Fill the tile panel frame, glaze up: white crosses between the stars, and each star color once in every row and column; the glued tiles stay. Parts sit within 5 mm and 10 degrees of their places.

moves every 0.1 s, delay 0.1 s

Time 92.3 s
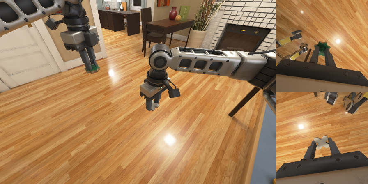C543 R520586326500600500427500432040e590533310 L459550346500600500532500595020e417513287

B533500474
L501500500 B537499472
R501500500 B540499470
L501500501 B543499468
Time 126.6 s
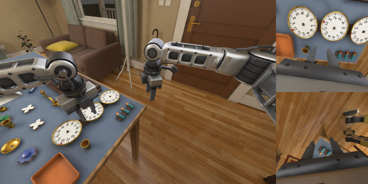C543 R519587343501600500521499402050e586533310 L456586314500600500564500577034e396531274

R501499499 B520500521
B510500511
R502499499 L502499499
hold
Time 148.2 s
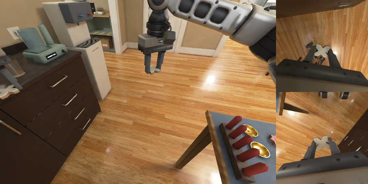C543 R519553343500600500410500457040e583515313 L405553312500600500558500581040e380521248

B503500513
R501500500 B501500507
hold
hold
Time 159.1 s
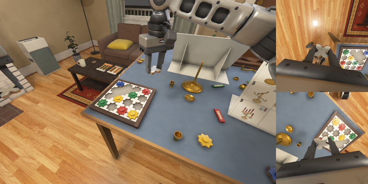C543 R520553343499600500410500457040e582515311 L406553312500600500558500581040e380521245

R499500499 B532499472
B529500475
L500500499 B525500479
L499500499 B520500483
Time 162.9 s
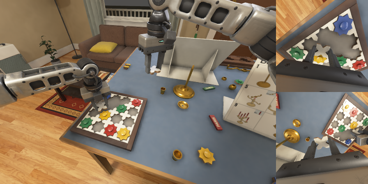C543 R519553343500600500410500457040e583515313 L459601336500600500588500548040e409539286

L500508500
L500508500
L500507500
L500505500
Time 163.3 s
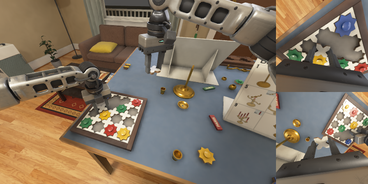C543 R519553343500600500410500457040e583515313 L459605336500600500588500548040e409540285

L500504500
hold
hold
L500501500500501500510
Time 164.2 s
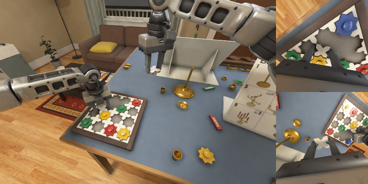C543 R519553343499600500410500457040e583515313 L459606336500600500588500547050e409541286

R486514501 L497481500500498500500
R477520501500499500500 L494471500500494500500
R470526501 L485466498500489500500
R466531502500499500500 L472468497500486500500
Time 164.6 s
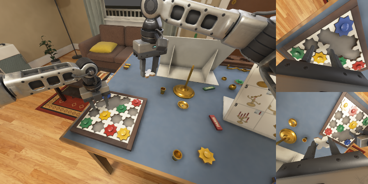C543 R513559344500600500410500456040e578517315 L458598336500600500586500551050e408538285

R464534502 L461474496499484499500
R463534502501499500500 L455481495499483500500
R463533502501498500500 L453485495500483500500
R464533502e467514501 L453486495500483500500
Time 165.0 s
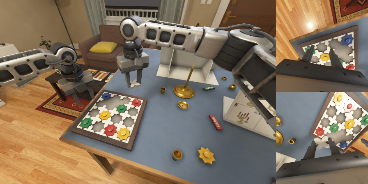C543 R498573345500600500411500455040e564524318 L443586335500600500572500570050e398532278

R466533502500499501500e467514500 L453486495500484500500
R470533502e469515498 L453486495500484500500
R477531502 L453487495500483500500
R485527501501499500500 L453487495499483501500
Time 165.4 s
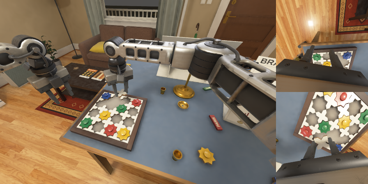C543 R483588345500600500412500453040e549531318 L422580332501600500552499585050e389530268

R493522500 L455486495499484501500
R498515500 L458488495500485500500
R500509500 L463490496500487500500
L469491497500489500500
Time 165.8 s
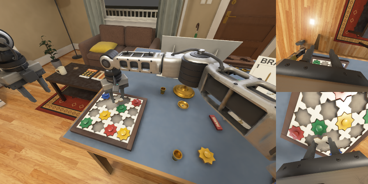C543 R478598345500600500412500453040e545536317 L402574330500600500529500596050e384528260

R500501500 L477493498500492501500
L484496498500495501500
L491498499500497500500
hold
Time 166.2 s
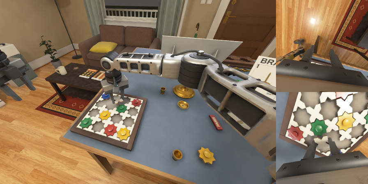C543 R478599346500600501412500453040e545536317 L391571329500600500517500599050e383527258

hold
hold
hold
hold
L501500501
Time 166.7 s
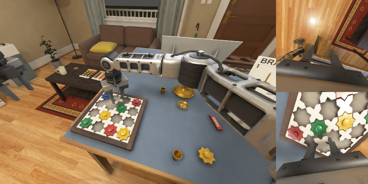C543 R478599346500600500412500453040e545536317 L390571329500600500515500599050e383527258

hold
hold
hold
R500503500
R501506500
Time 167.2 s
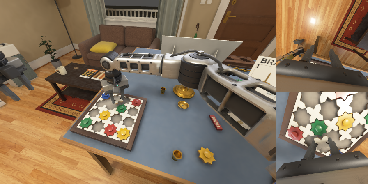C543 R478599346500600500412500453040e545536317 L390571329500600500515500599050e383527258

R501508500
R500509500
R500508500
R500508501
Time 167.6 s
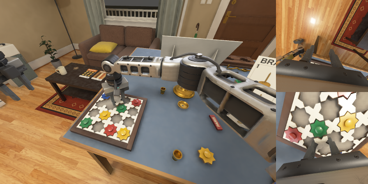C543 R479602345500600500412500453040e544538316 L390571329500600500515500599050e383527258

R500507501
R500507500
R500505500
R500504500
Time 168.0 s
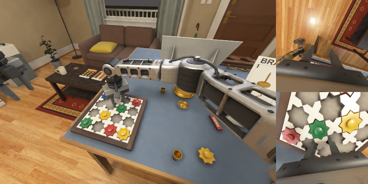C543 R479605346500600500412500453040e544540316 L390571329500600500515500599050e383527258

R500502500499500500500
hold
hold
R500501500500500500510
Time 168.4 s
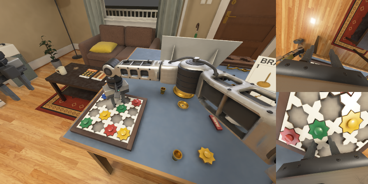C543 R479606346500600500412500453040e544540316 L390571329500600500515500599050e383527258

hold
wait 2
R500499500
R500494500
R500486500
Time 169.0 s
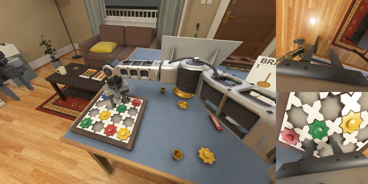C543 R479606346500600500412500453050e544540316 L390571329500600500515500599050e383527258

R500475500e503485502
R500468500e504480502
R500468500
R500473500
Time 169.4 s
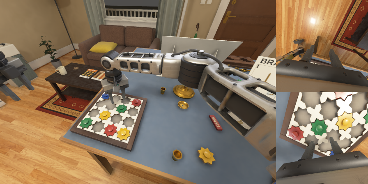C543 R479596346500600500412500453050e545535317 L390571329500600500515500599050e383527258

R500481499500500500500
R500487500
R500494500
hold
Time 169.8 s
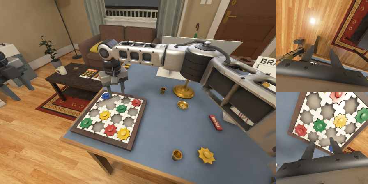C543 R479587346500600500412500453050e545531317 L390571329500600500515500599050e383527258

R500500500
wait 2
B499500496
B497500490
B494500483
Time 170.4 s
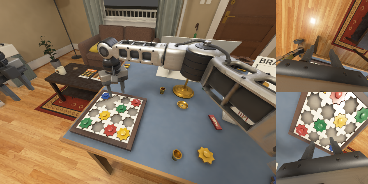C543 R479587346500600500412500453050e545530317 L390572329500600500515500599050e383527258

B491500476
L501500501 B489500469
R501500500 B487501463
B484501457
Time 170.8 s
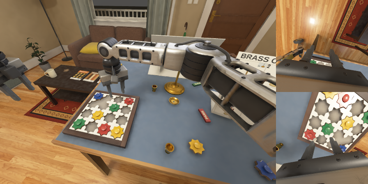C543 R479587346500600500412500453050e544530318 L391572329500600500515500599050e383527257

B482501451
B480501445
B479501440
B477501436
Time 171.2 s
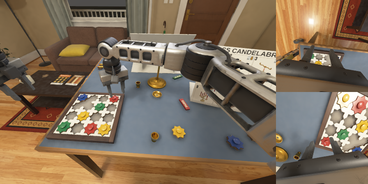C543 R479587346500600500412500453050e543530319 L391572329500600500515500599050e382527257

R501500500 L501499500 B476501432
B474502428
B473502424
L500500500 B472502421
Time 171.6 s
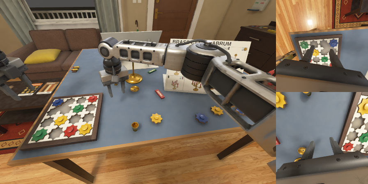C543 R479587346500600500412500453050e543530320 L391571329500600500515500599050e382527256

B471502420
B471502419
B471502417
B470503417
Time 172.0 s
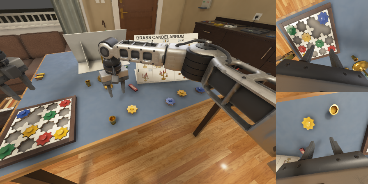C543 R479587346500600500412500453050e542530320 L391571330500600500515500599050e382527256

B470503417
B471502418
B472502420
B472502422
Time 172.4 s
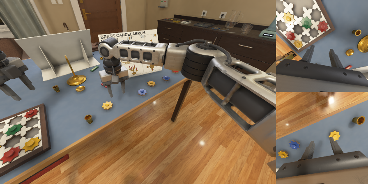C543 R479587346500600500412500453050e542530320 L391571330500600500515500599050e382527256

B473502425
B474502428
B476501432
B477501436
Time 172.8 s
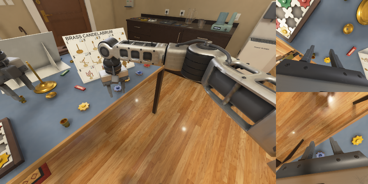C543 R479587346500600500412500453050e543530320 L391571330500600500515500599050e382527257

B479501440
B480501445
R499500500 L499500500 B482501451
B485501457
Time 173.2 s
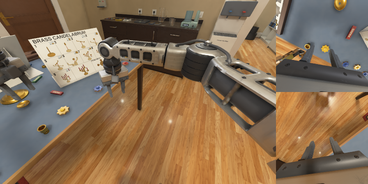C543 R479587346500600500412500453050e544530319 L391571330500600500515500599050e383527257

L499500499 B487501463
L499501500 B489500470
B492500477
L500500500 B494500483
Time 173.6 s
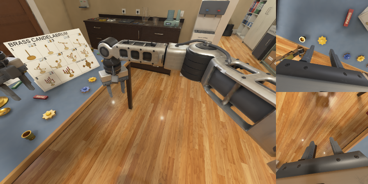C543 R479587346500600500412500453050e545530318 L390571329500600500515500599050e383527258

R498500500 L499501499 B497500490
L499500499
hold
hold
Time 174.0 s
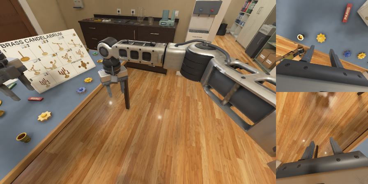C543 R478587346500600500412500453050e545530317 L390571329500600500515500599050e383527258

hold
hold
B502500498
B508500493
B516500487
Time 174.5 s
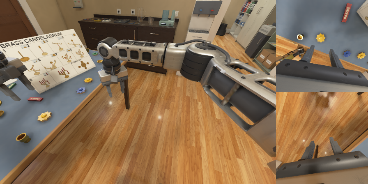C543 R479587346500600500412500453050e545530317 L390571329500600500515500599050e383527258

B524500480
B531499474
B538499469
R501501501 L501500501 B544498464
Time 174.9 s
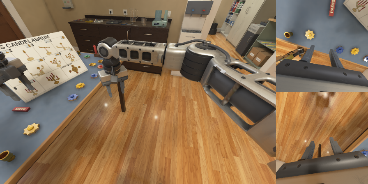C543 R479587346500600500412500453050e544530316 L390571329500600500515500599050e383527255

B549498458
B554498454
R501500500 L500500501 B559498450
L500501501 B563497447
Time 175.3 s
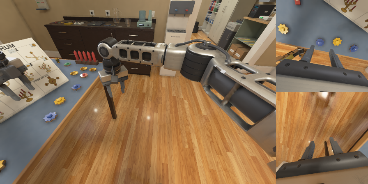C543 R479587346500600500412500453050e544530315 L391571329500600500515500599050e383527253

B566496445
B568496443
B569496441
B570496441
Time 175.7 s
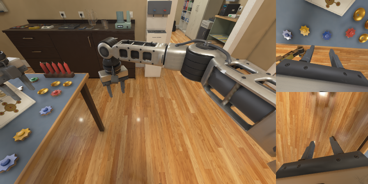C543 R479587346500600500412500453050e544530314 L391572329500600500515500599050e383527252

B570496441
B569496442
B567497443
B565497445
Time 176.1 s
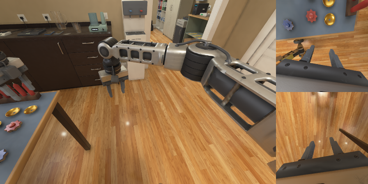C543 R479587346500600500412500453050e544530314 L391572329500600500515500599050e383527252

B562497448
B558497451
B553498455
B547498460
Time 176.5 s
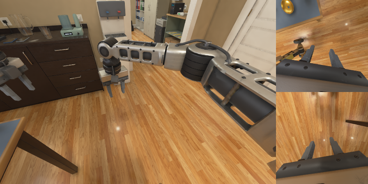C543 R479587345500600500412500453050e544530315 L391572329500600500515500599050e383527253

B541499465
L500499499 B535499470
B529500476
B522500482
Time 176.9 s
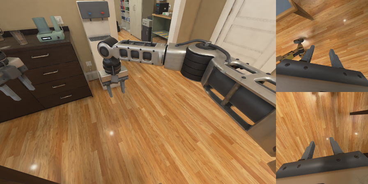C543 R479587345500600500412500453050e545530316 L391572329500600500515500599050e383527256

R499499499 L499500498 B514500488
R499499499 B507500494
L500499499
hold
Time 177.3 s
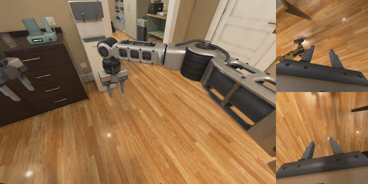C543 R479587345500600500412500453050e545530317 L390572329500600500515500599050e383527258

hold
hold
hold
B502500502
B508500507
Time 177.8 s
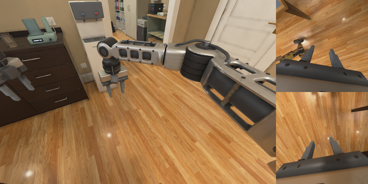C543 R479587345500600500412500453050e545530317 L390571329500600500515500599050e383527258

B516500513
B524500519
B530501525
L499501500 B536501531
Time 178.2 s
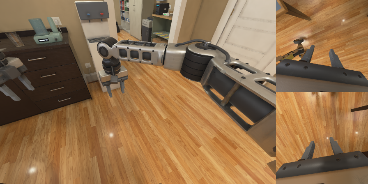C543 R478587346500600500412500453050e546530315 L390571329500600500515500599050e384527258

R499500500 B543502536
L499500500 B549502541
B554502545
B558502549
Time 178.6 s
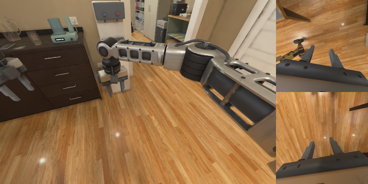C543 R478587345500600500412500453050e547530313 L390571329500600500515500599050e384527257

R499500500 B561503553
L499501500 B565504556
L499501499 B568504557
B569504558
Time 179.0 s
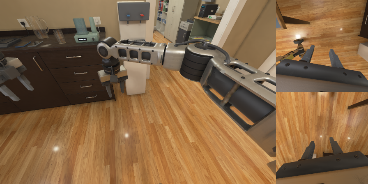C543 R478587345500600500412500453050e548530313 L390571329500600500515500599050e385527257

B570504559
B570504560
B570504560
B568503558
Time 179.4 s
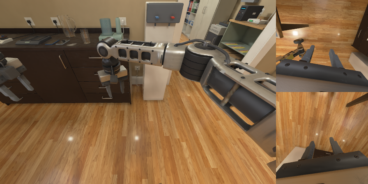C543 R478587345500600500412500453050e548530312 L390571329500600500515500599050e384527257

B566503556
B563503554
B560503551
L500500500 B556503547
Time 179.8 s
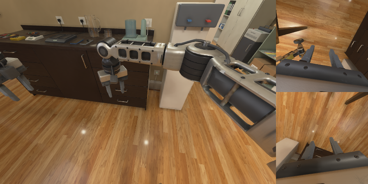C543 R478587345500600500412500453050e545530317 L390571329500600500515500599050e383527258

B551502542
B545501538
B539501533
B532501528
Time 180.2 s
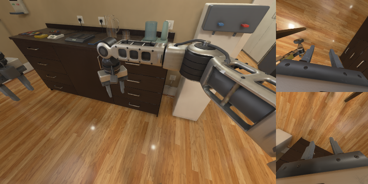C543 R478587345500600500412500453050e546530314 L390571329500600500515500599050e384527257

R501500500 L500500500 B526501522
B519500516
L501500501 B512500510
L501499500
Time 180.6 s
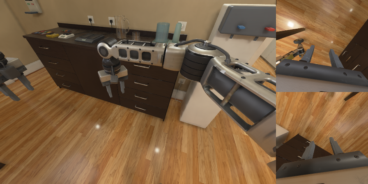C543 R479587345500600500412500453050e546530316 L390572329501600500515500599050e383527258

hold
hold
hold
hold
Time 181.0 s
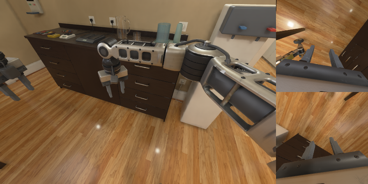C543 R478587345500600500412500453050e545530317 L390571329500600500515500599050e383527258

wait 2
B502500502
B506500506
B511500510
B516500514
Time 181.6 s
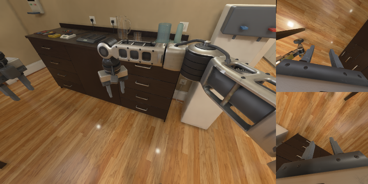C543 R478587346500600500412500453050e545530317 L390571329500600500515500599050e383527258

B520500518
B524501523
R499500500 B528501527
L499501500 B532501530
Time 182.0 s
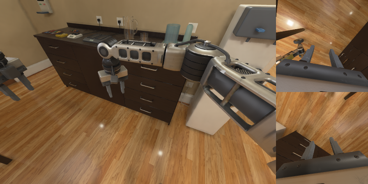C543 R478587346500600500412500453050e545530317 L390571329500600500515500599050e383527258

B536501534
B540501538
B543502541
L500500500 B547502544
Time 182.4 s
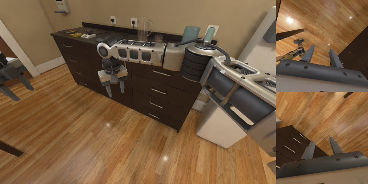C543 R478587346500600500412500453050e545530317 L390571329500600500515500599050e383527258

B550502547
L499500500 B554502551
B557503553
B559503556
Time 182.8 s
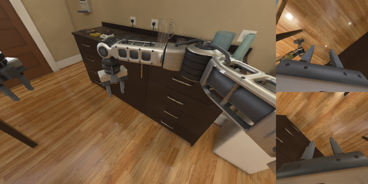C543 R478587346500600500412500453050e545530317 L390571329500600500515500599050e383527258

R499501500 B562504558
B564504561
B566504563
B568504564
